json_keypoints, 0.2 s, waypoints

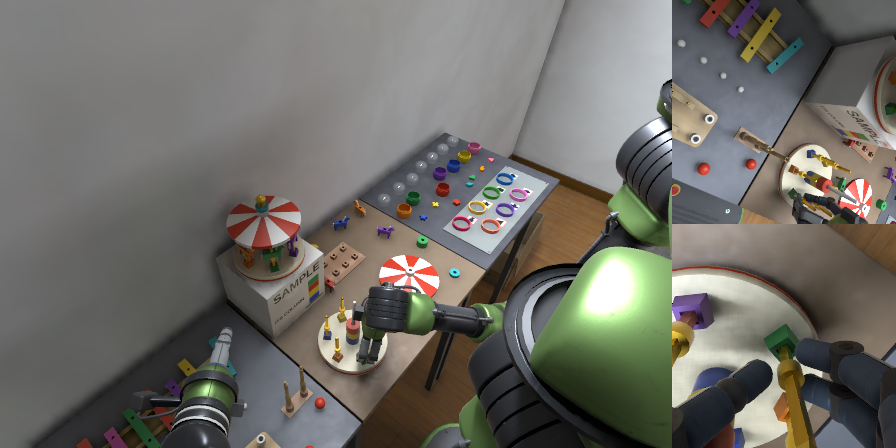R 400 47 64, 4 17 -99, -59 80 11, 13, tips 0 -15 145, 12 15 146, -12 14 146. L 437 368 337, 52 -27 -81, 44 -73 52, 126, tips 0 75 145, 12 -74 147, -12 -74 147. Base. Camera 123 457 934, 48 -53 -70, -75 -67 0
{"right": {"points": [394.8, 27.6, 181.9, 409.8, 34.3, 61.9, 390.2, 60.6, 65.4], "thumb": [0.0, -15.4, 145.1], "index": [11.5, 15.0, 146.4], "middle": [-11.5, 14.3, 146.1]}, "left": {"points": [375.5, 400.9, 434.6, 469.4, 314.7, 375.4, 405.5, 421.5, 298.9], "thumb": [0.0, 75.2, 145.4], "index": [11.5, -74.1, 146.5], "middle": [-11.5, -74.1, 146.5]}, "base": [0.0, 0.0, 0.000]}

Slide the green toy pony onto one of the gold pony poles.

{"right": {"points": [394.7, 27.7, 182.3, 411.9, 31.4, 61.9, 387.9, 63.7, 66.2], "thumb": [0.0, -19.4, 145.1], "index": [11.5, 18.3, 146.4], "middle": [-11.5, 17.9, 146.1]}, "left": {"points": [375.1, 400.8, 434.7, 469.0, 314.7, 375.6, 405.2, 421.5, 299.1]}}
